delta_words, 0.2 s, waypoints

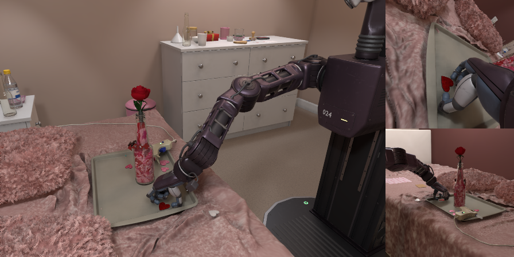R -73 515 603, -1 100 0, -98 -1 22, 21, tips 14 15 90, 14 61 91, 5 37 62, -8 34 55, -18 33 50. Camera 514, 0 42 91, 100 -1 0

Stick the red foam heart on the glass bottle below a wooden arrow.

R down 1 close 11t500507498i501493498m500500497r500500497l501500498
